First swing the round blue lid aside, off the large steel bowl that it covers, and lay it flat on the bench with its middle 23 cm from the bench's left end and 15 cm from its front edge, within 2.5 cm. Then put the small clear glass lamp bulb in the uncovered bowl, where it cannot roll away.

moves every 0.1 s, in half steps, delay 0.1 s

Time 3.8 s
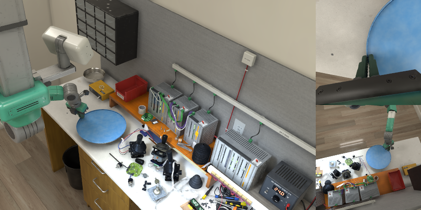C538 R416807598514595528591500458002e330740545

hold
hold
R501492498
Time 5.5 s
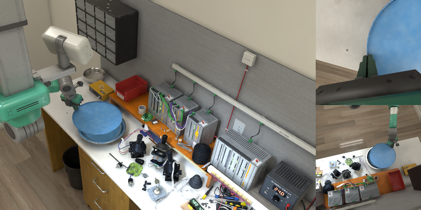C538 R405797604509595528595500469002e326734544

R403498560499468502500e481500480
R403498560500468500500
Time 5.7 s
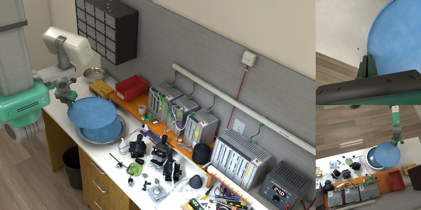C538 R395797611506596529598500480002e324734541

R406500559500468500500
R404500558502468501500
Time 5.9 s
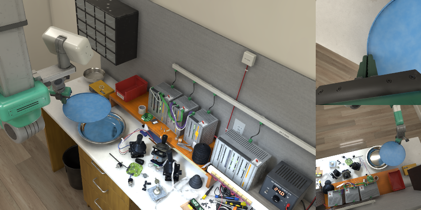C538 R385797617503596529600500492002e322734540

R406500559502470501500
R406504559503470499500e502504501
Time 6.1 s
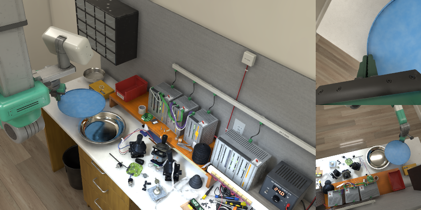C538 R375797624499596529600500503002e322733539

R414516554503472499500e505510503
R439550539502480501500e511528504
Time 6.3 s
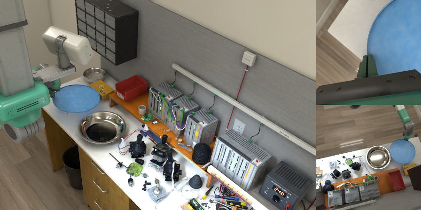C538 R365798630496596529599500514002e322733540

R467578521502488501500
R490584506
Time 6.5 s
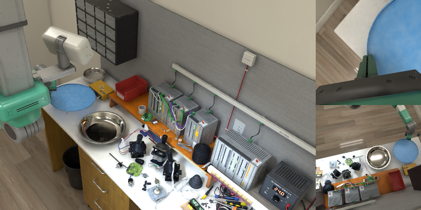C538 R360804634494595529598500521002e323735540

R499570502
R503546502
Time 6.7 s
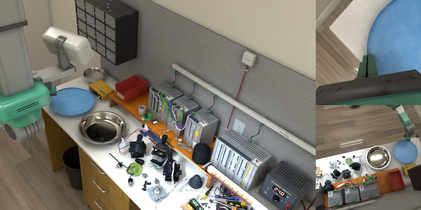C538 R359813634493595529597500522002e325739540

R503528499
R501512498
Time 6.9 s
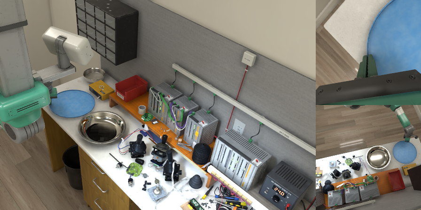C538 R359817634493595530598500522002e326742541

hold
hold
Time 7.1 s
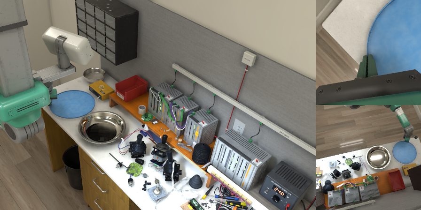C538 R359818634494595530598500522002e326743540

hold
R500502500500500500514
hold
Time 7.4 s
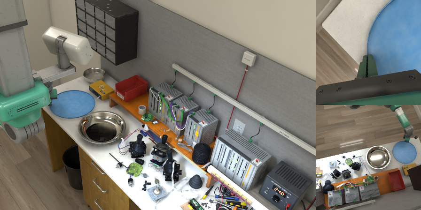C538 R359818634494595530598500522002e326743540

R500500500
hold
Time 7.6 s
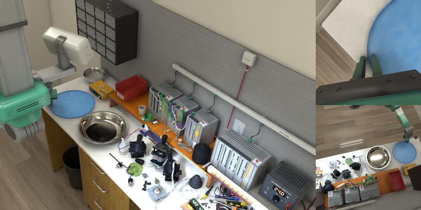C538 R359818634494595530598500522016e326743540

R500486500
R500460500
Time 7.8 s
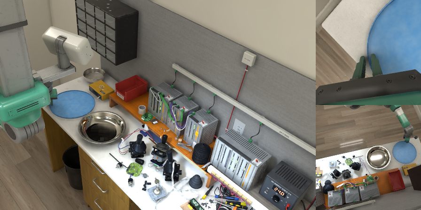C538 R359818634494595530598500522016e326743540

R510434494500502500500
R528414488499508502500e487462499
